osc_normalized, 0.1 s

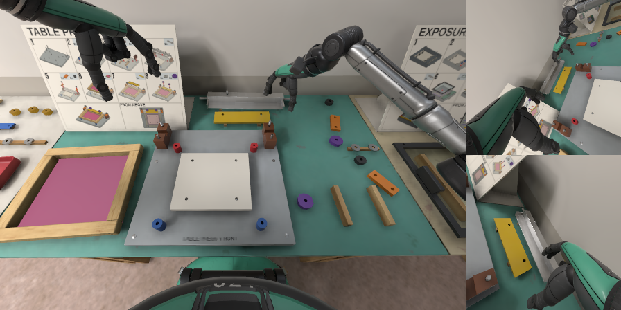R 611 -151 90, 0 1 -100, 81 58 0, 88, tips 15 -5 124, 24 98 125, 6 98 125, -10 41 67, -22 39 59. L 446 195 256, 0 0 -100, -81 59 0, 88, tips 15 4 124, 24 -98 125, 6 -98 125, -10 -40 66, -21 -39 59. Base. Head 0 46. Camera 142 0 441, 57 0 -82, 0 -100 0

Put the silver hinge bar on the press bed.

[0.079, -0.028, -0.011, -0.004, -0.004, -0.167, -0.83, 0.000, 0.000, 0.000, 0.000, 0.000, 0.000, 0.000, 0.000, 0.000, 0.000, 0.000, 0.000, 0.000, 0.000, 0.000, 0.153, -0.081, 0.003, 0.002, -0.004, 0.107, -0.82, 0.000, 0.000, 0.000, 0.000, 0.000, 0.000, 0.000, 0.000, 0.000, 0.000, 0.000, 0.000, 0.000, 0.000, 0.000, 0.000, 0.000, 0.000, 0.000, 0.000]
